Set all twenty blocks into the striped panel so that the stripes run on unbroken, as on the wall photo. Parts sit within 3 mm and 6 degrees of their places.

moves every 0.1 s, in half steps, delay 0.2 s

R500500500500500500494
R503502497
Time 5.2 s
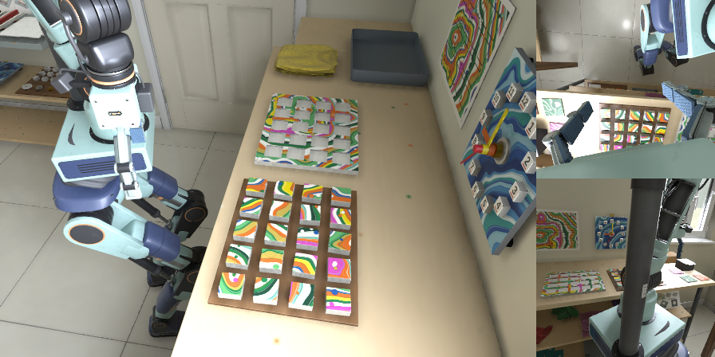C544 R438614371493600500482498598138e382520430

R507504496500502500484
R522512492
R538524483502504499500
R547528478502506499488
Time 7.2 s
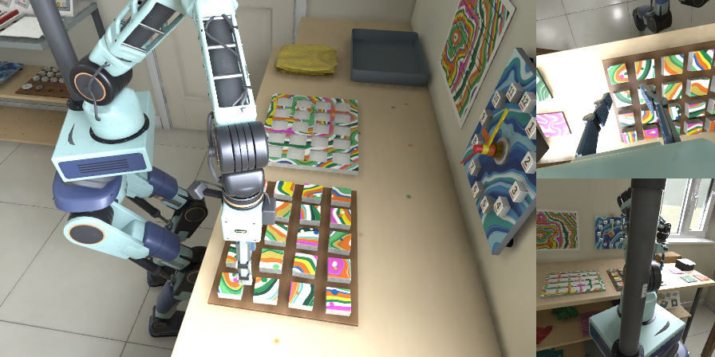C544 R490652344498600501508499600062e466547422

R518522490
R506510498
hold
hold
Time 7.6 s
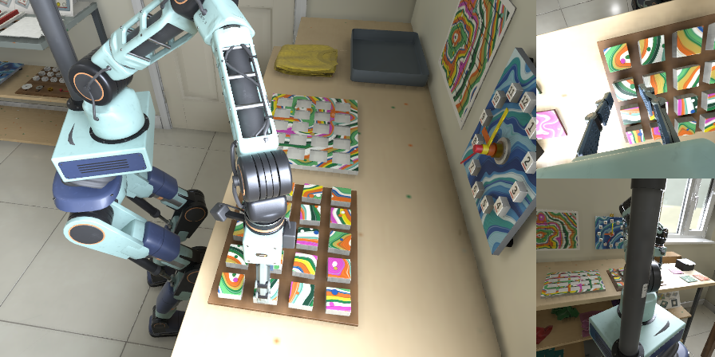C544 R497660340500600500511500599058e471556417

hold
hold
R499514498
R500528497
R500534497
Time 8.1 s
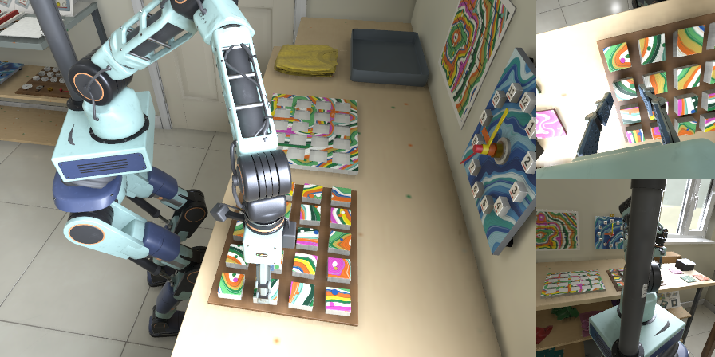C544 R497660340500600500511500599058e471555417

R499528498500500500483
R498518501
R500508500
hold
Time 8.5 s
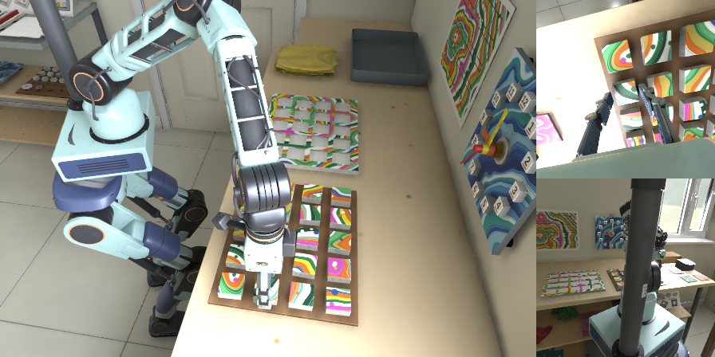C544 R497666340500600500511500599058e473558416

hold
hold
R500500500500500500492
R500494500
R500484500
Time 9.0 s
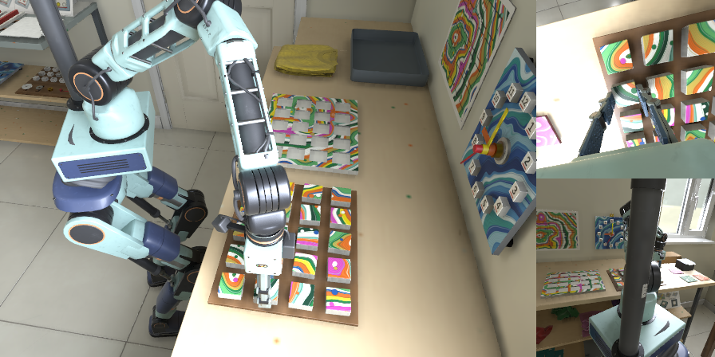C544 R497667340500600500511500599047e473558415

R501468507500502500500
R506456519500504500500e495480525
R518454545500510500500e497476548
R529462573500518500500e498474565
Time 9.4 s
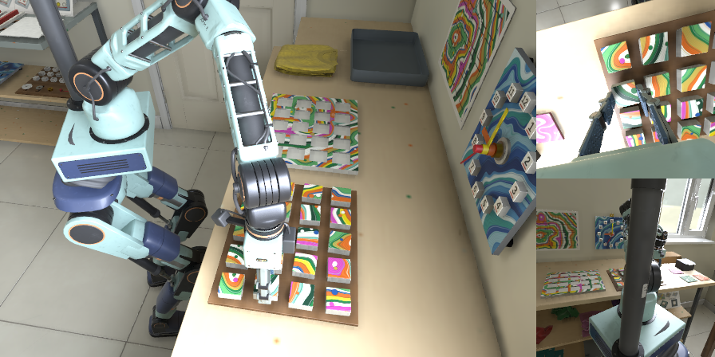C544 R497662341500600500512500599047e472557416

R537476598501526502500
R543490614501532502500
R545498620501534502500
R545500622501534502500e499494591
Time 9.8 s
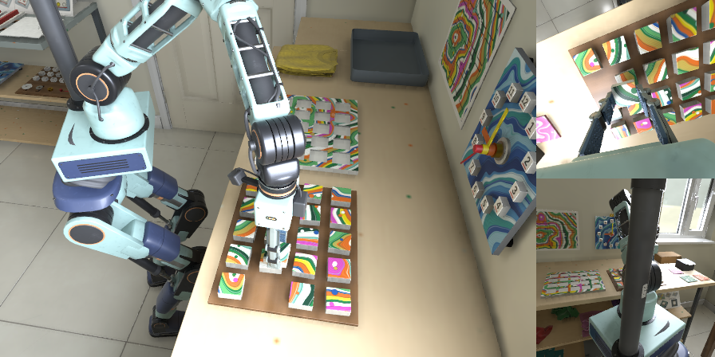C544 R504655357500600500527500596047e471551430

R545500620500536500500e498500589
R545502620500536500500e492502586
R545502622503534500500e490506580
R544500621503534500500e487510577
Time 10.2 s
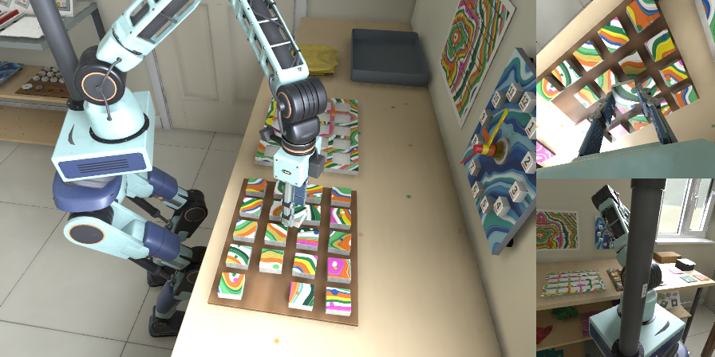C544 R514655383500600499551501586047e471549449

R545500620502536499500e487512574
R545500620502536499500e486516573
R544500621501534502500
R544502621501534502500
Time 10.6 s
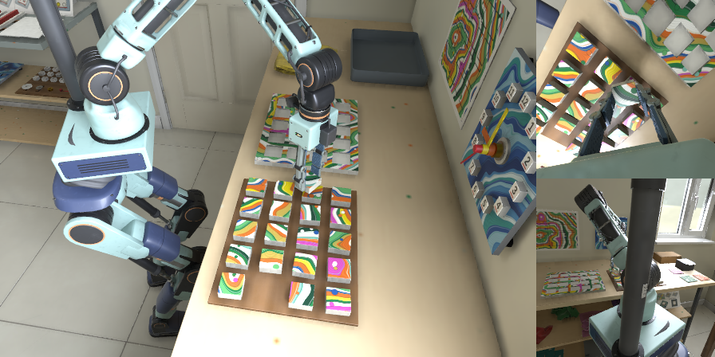C544 R524655409500600500572500569047e468551467

R545500620502536499500
R544500618502536499500e489530557
R544500618502536499500e492534555
R545502620502534499500e494536548
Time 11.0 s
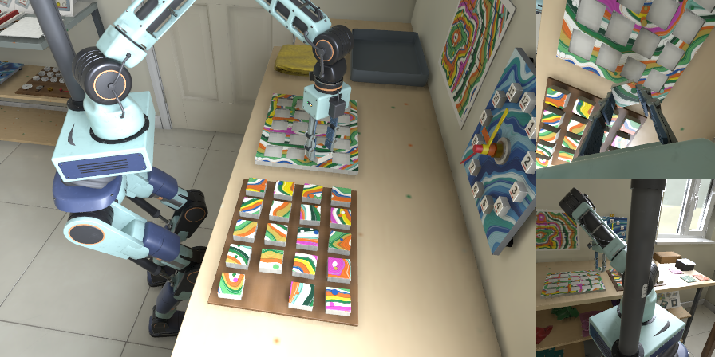C544 R532655432499600500586501551047e465556481

R545500620502534499500
R544500621502536499500
R544500621502536499500
R545504620502536499500
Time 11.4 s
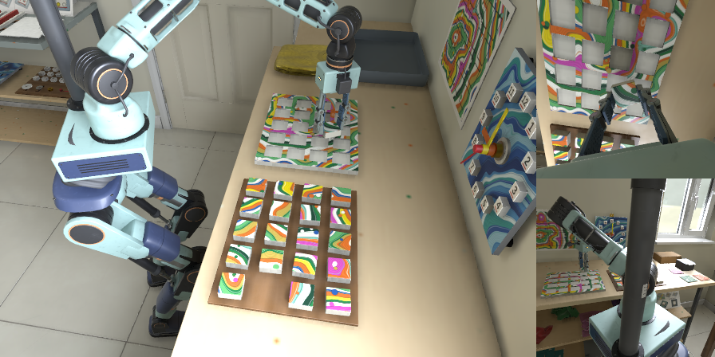C544 R542655458500600500596500527047e464564492

R545510620503536500500e519556516
R545514617503534500500e522560507
R541516605502528499500e527556498
R535516586502522499500
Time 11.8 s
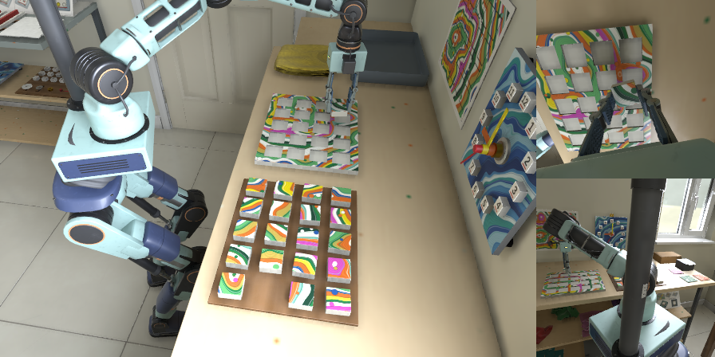C544 R553657487499600500600501498047e466574497

R523512557502514499500
R512506529
R506500510503502497500
R504500502502502499500
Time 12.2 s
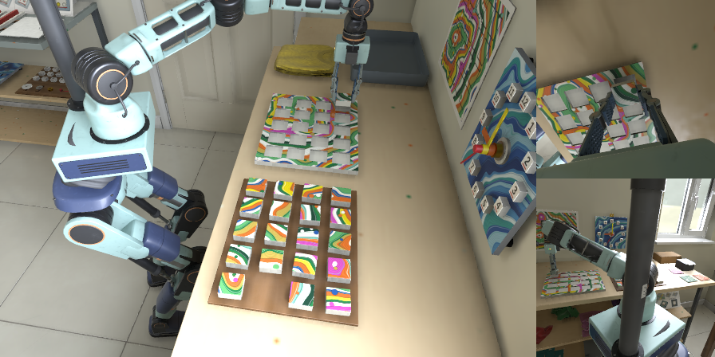C544 R560660504499600499599501484047e472585495

hold
hold
hold
hold
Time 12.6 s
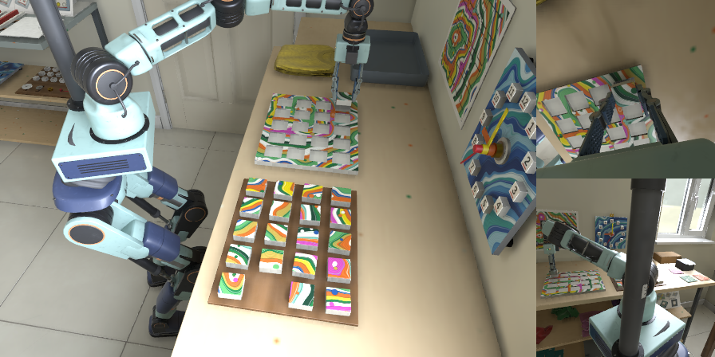C544 R560660504500600500599500483047e473586495

R500510497
R502520496500502500500
R502526499
R502524499
R502518499
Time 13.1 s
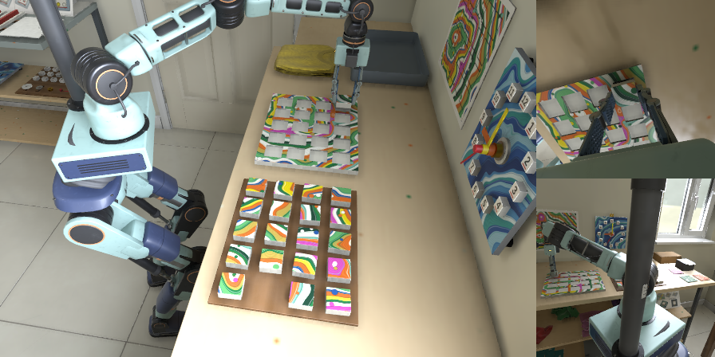C544 R560663504500600500598500483047e473586495

R500510500500500500510
R500504500500500500504
hold
hold
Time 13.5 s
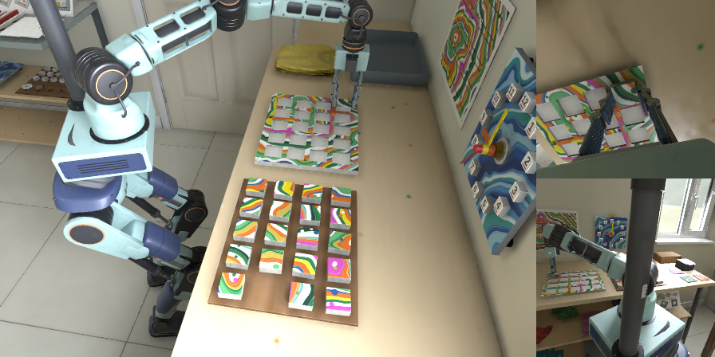C544 R560666504500600500598500482049e473588495

hold
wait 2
R500486500
R499470498
R498460491500498500500
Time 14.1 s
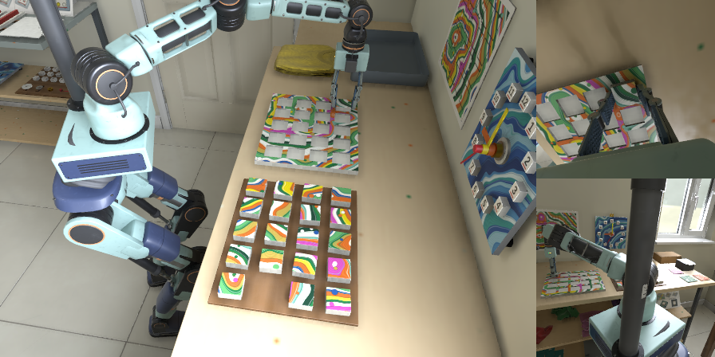C544 R561666504500600500598500483051e473588495

R496462480500494500507
R494470453500488500500
R489482423500478500500e487468503
R485492394500470500500
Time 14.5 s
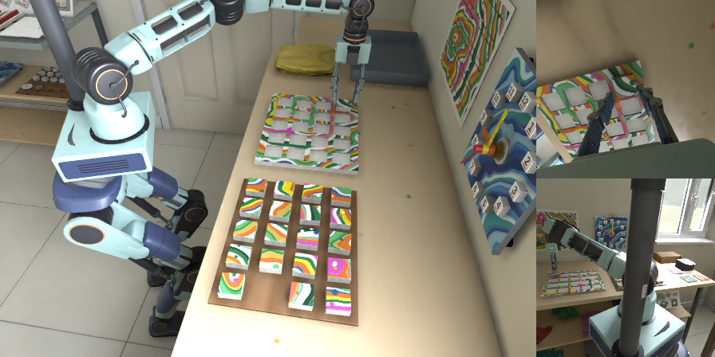C544 R560658501500600500599500486057e472584494

R482498375500462500500
R480500369498460501500
R480500367498458501500e502468469
R480500369498458501500e508474464
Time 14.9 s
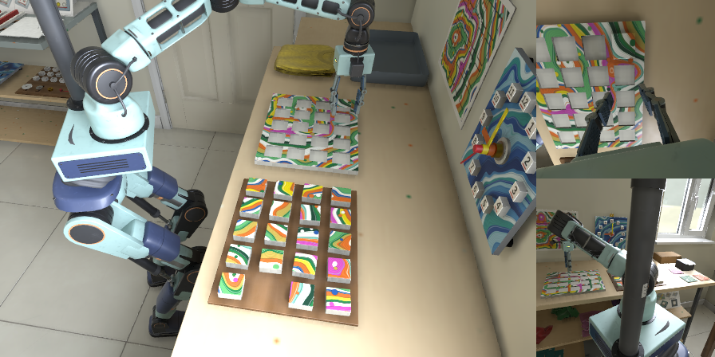C544 R556656477500600501600500510058e470575493

R480500367497458500500e515474456
R480500369500458500500e517476449
R478500368498458501500e520480443
R481500368497458500500e521482439
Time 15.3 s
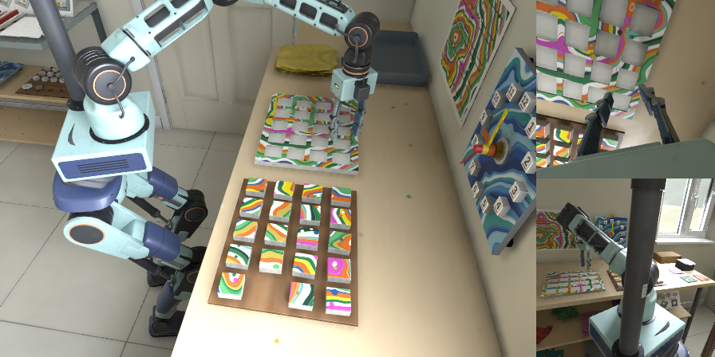C544 R552656452500600500593500536058e472568485

R480500369500458500500e522488434
R480500367500458500500
R480498367497456500500
R481498368497456500500
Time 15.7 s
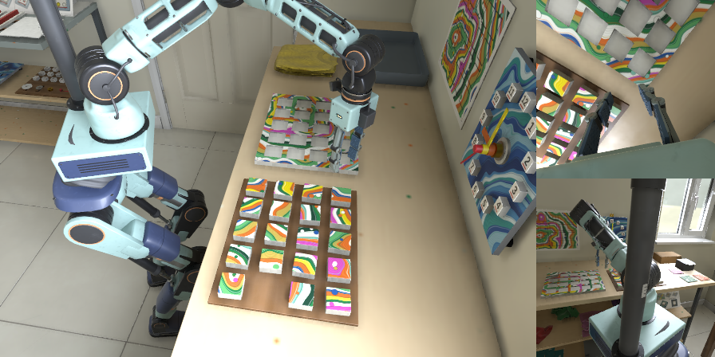C544 R546656420500600501575499566058e476564471

R481500371500458500500e517504416
R478502368500460500500e518510413
R480504369499460498500e514514412
R480510367497458500500
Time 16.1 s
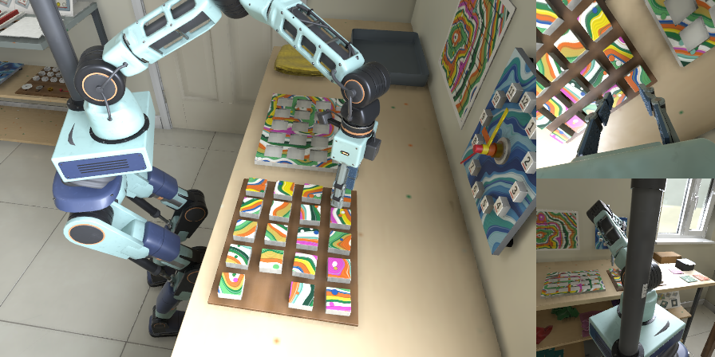C544 R542656391500600501551499586058e480564453

R481516371497460500500
R483518385499466498500
R484518402499474498500
R489512435499484498500
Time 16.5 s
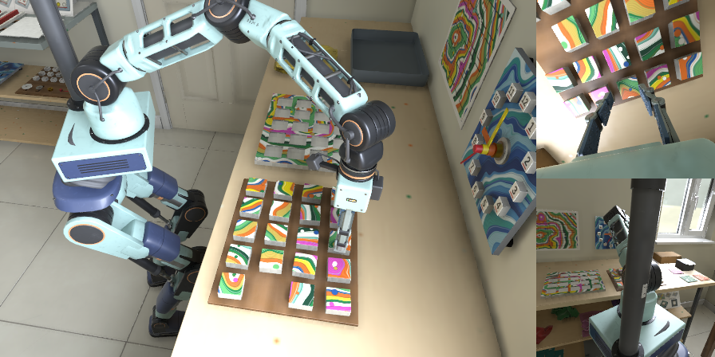C544 R538658367499600500526500597058e483568432

R495508467
R500502487499498498500
hold
hold
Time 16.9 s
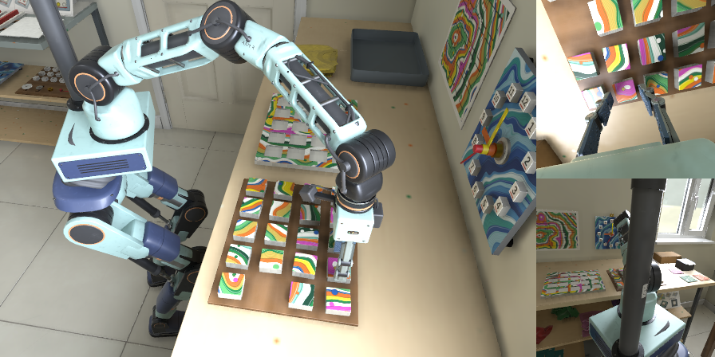C544 R535661351500600500513500599058e482572419

hold
R500512500
R500524500
R501528502
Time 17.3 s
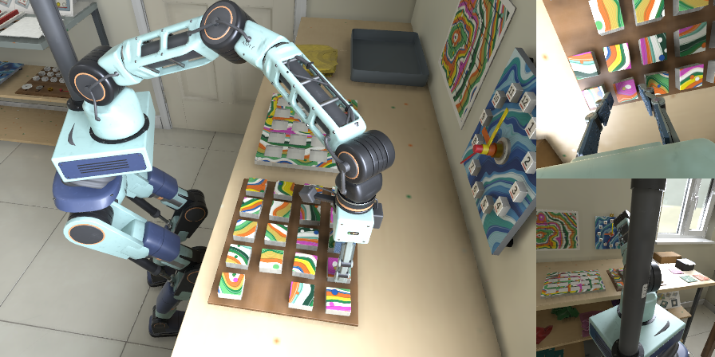C544 R535661351500600500512500599058e482572419

R501522502500500500483e508516503
R500512500
R500506500
hold
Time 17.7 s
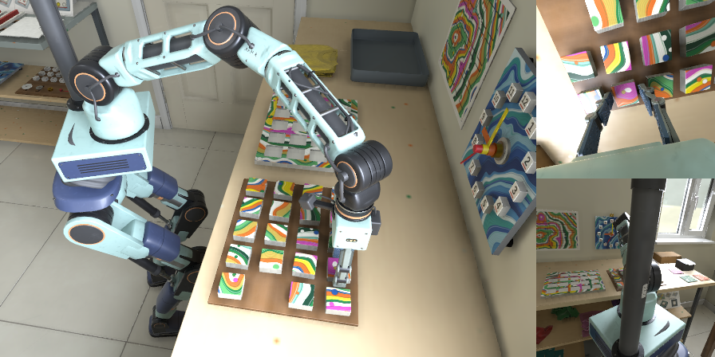C544 R535667351500600500513500599056e483575419

R500502500
hold
R500500500498500501492
R500494500
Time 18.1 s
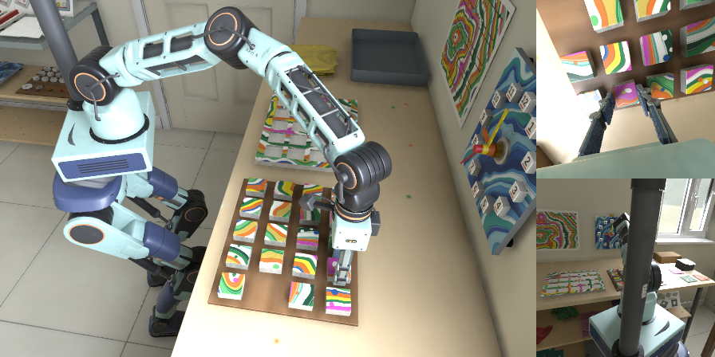C544 R535667351500600500513500599047e483575419

R500486500500500500500
R501468507
R503454519500504500500
R508452549500514500500
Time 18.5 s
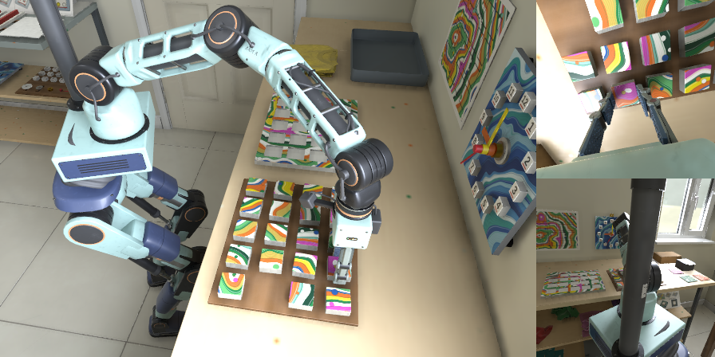C544 R535665351500600500513500599047e483575420

R513462579501524502500
R518476606501534502500
R518490622501542502500e499478596
R519498629500546500500e497486603
